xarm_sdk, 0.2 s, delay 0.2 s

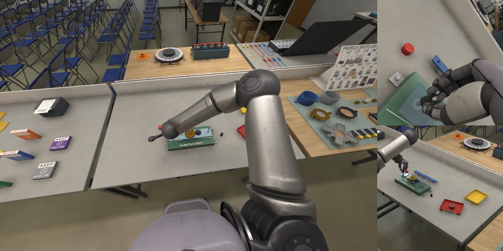R 476 31 890, 0 0 -100, 100 0 0, 8, tips 13 27 104, 20 48 105, 5 48 105, -9 36 47. Base. Head -8 55. Camera 123 -11 1450, 57 -8 -82, -14 -99 0
arm.set_servo_cartesian([475.9, 31.0, 890.3, -180.0, 0.2, 89.8])
arm.set_gripper_position(87)
arm.move_thumb(12.6, 27.4, 104.3)
arm.move_index(19.9, 48.4, 105.3)
arm.move_middle(4.7, 48.1, 104.9)
arm.move_ring(-8.6, 36.0, 47.1)
base.move(0.0, 0.0, 0.0)
head.move(-7.9, 55.0)

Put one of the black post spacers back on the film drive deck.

arm.set_servo_cartesian([475.4, 31.5, 877.9, -180.0, 0.2, 89.9])
arm.set_gripper_position(57)
arm.move_thumb(12.6, 27.9, 104.3)
arm.move_ring(-8.7, 35.9, 47.3)
head.move(-7.8, 54.9)
